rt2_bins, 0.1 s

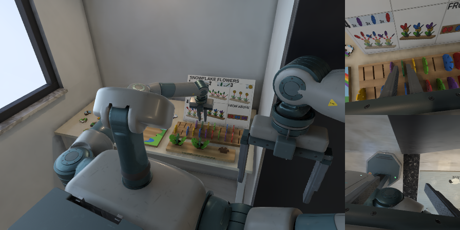R 185 -278 421, 0 0 -100, 0 -100 0, 128. L 856 128 87, 33 5 -94, 15 -99 0, 22. Base. Camera -216 -247 845, 74 40 -54, 44 -89 -5

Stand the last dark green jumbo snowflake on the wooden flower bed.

0 128 128 128 128 128 128 0 128 128 121 128 128 128 210 128 128 128
